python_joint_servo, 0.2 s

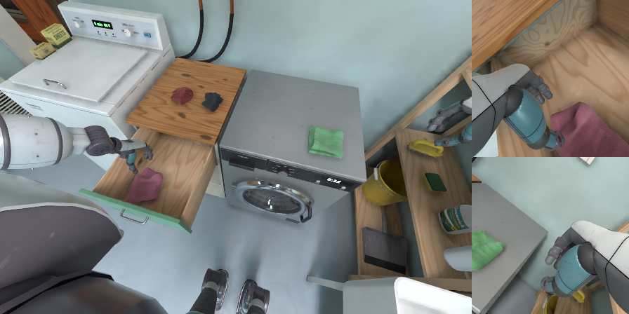R joints 22 61 4 119 57 -68 15, 630 -439 1081, 16 3 -99, 97 18 17, 27, tips 21 34 153, 30 82 154, 6 82 154. L joints 42 87 -74 104 52 -25 39, 421 575 735, -24 1 -97, -97 2 24, 75, tips 21 -10 153, 30 -106 154, 6 -106 155. Torso joints 532. Base. Head 17 58. Camera 140 20 1493, 50 15 -85, 30 -96 0
right.servo_j([0.385, 1.065, 0.069, 2.068, 1.003, -1.180, 0.254])
right.gripper.move(0.027)
right.move_thumb(0.021, 0.034, 0.153)
right.move_index(0.030, 0.082, 0.154)
right.move_middle(0.006, 0.082, 0.154)
left.servo_j([0.734, 1.522, -1.300, 1.812, 0.900, -0.441, 0.686])
left.gripper.move(0.075)
left.move_thumb(0.021, -0.010, 0.153)
left.move_index(0.030, -0.106, 0.154)
left.move_middle(0.006, -0.106, 0.155)
torso.move(0.532)
base.move(0.000, 0.000, 0.000)
head.move(0.300, 1.018)

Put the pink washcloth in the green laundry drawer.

right.move_thumb(0.021, 0.035, 0.153)
right.move_middle(0.006, 0.081, 0.155)
left.servo_j([0.717, 1.513, -1.307, 1.784, 0.869, -0.400, 0.706])
left.gripper.move(0.076)
left.move_thumb(0.022, -0.010, 0.153)
head.move(0.298, 1.017)
